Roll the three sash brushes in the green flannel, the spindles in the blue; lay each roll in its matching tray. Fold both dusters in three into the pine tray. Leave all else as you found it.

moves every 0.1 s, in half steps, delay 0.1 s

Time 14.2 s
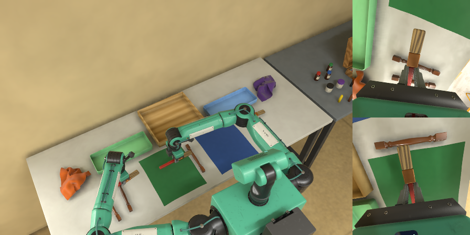C549 R493878488501600500551500414015e580817514 L429871454500600500559500419015e427821361

R477546486 L494496502501516502500
R492526494 L498496501
hold
L502496499502500499500
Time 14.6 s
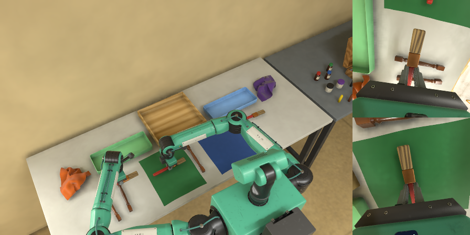C549 R488887485500600500551500414015e577821512 L428871454499600500551500414015e427821361

hold
hold
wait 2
R504498501 L504498499
L506498498
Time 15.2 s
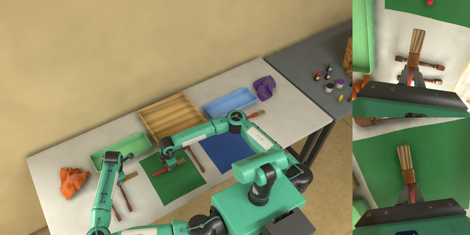C549 R488887485500600500551500414015e577821512 L428871454500600501551501414015e427821361

hold
R504498499
hold
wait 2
R502500499
